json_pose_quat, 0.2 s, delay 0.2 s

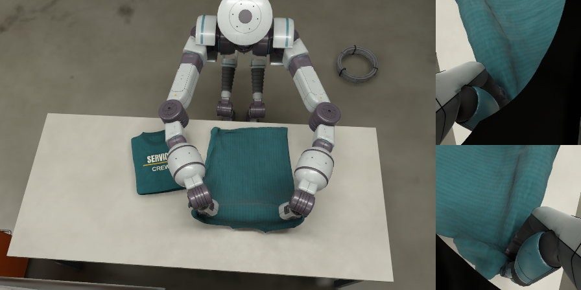R 947 -164 950, -9 -57 -82, 14 81 -57, 0, tips 21 47 154, 28 66 155, 6 64 154. L 940 287 949, -11 57 -82, -15 80 58, 0, tips 22 -47 154, 31 -65 156, 6 -62 153. Base. Camera 1399 15 2638, -41 -6 -91, -8 100 -3
{"right": {"position": [0.947, -0.164, 0.950], "rotation": [0.024, -0.080, -0.950, 0.300], "gripper": 0.000, "thumb": [0.021, 0.047, 0.154], "index": [0.028, 0.066, 0.155], "middle": [0.006, 0.064, 0.154]}, "left": {"position": [0.940, 0.287, 0.949], "rotation": [0.029, 0.088, -0.949, -0.300], "gripper": 0.000, "thumb": [0.022, -0.047, 0.154], "index": [0.031, -0.065, 0.156], "middle": [0.006, -0.062, 0.153]}, "base": [0.000, 0.000, 0.000]}

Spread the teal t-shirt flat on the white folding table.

{"right": {"rotation": [0.023, -0.080, -0.950, 0.301], "thumb": [0.025, 0.081, 0.139], "index": [0.029, 0.042, 0.144], "middle": [0.007, 0.054, 0.148]}, "left": {"position": [0.939, 0.288, 0.949], "thumb": [0.026, -0.081, 0.139], "index": [0.028, -0.040, 0.145], "middle": [0.007, -0.054, 0.149]}}
